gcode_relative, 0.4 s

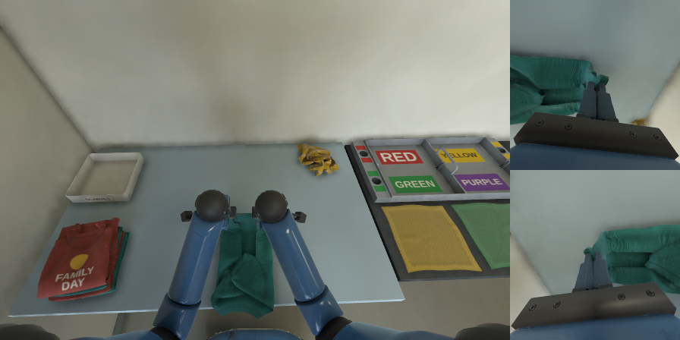R 479 -37 141, 38 0 -92, -92 1 -38, 5. L 481 100 140, 38 0 -92, 92 -1 38, 6. Base. Head 0 50. Camera 107 0 818, 64 0 -77, 0 -100 0

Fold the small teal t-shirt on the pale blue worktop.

T1 G91 G1 X-63.0 Y1.1 Z1.3 A0.0 B-1.2 C0.0 S0.0
T2 G91 G1 X-63.5 Y1.3 Z1.6 A0.0 B-1.2 C0.0 S6.5
